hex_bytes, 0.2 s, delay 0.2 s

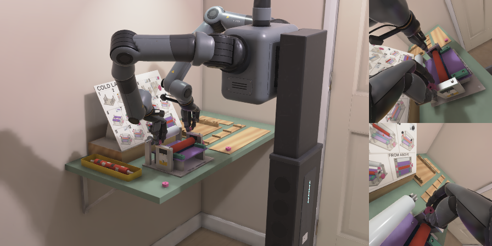R 17 675 2023, 0 100 0, 43 0 90, 15, tips 13 32 122, 25 62 124, 6 64 124, -13 40 60. L -106 676 1854, 0 100 0, -43 0 -90, 14, tips 18 -32 123, 25 -63 124, 6 -63 124, -13 -41 60. Base. Camera 799, 0 31 95, 100 0 0

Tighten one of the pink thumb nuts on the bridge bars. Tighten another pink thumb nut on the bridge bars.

7FA80C80181B7FAD46FD97F27B083580081D80C80081380C8008008008077FB8017FA7FAD33FFF7F983982C8007E080D8007E18137FF7F87F2800800800
